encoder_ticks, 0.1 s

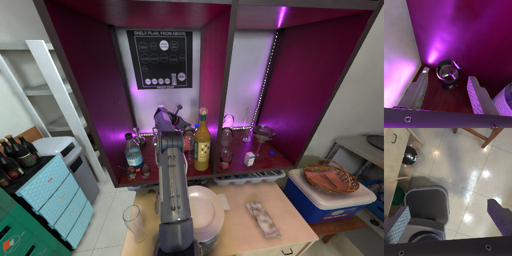R joints -13 -11 2 93 -22 93 11, 333 -269 505, 17 -1 -99, 0 -100 1, 110. L joints 59 37 -24 39 66 82 -90, 431 736 399, 82 -11 -56, -15 -99 -2, 56. Torso joints 590. Base. Head 58 30. Camera 20 78 839, 47 73 -50, 84 -54 0
1897,1920,2067,3110,1801,3106,2173,110,2717,2473,1771,2487,2797,2980,1021,56,590,0,0,2048,2703,2387

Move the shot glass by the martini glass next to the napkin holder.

1897,1920,2067,3110,1801,3106,2173,110,2714,2494,1788,2492,2811,2967,1006,56,590,0,0,2048,2702,2387
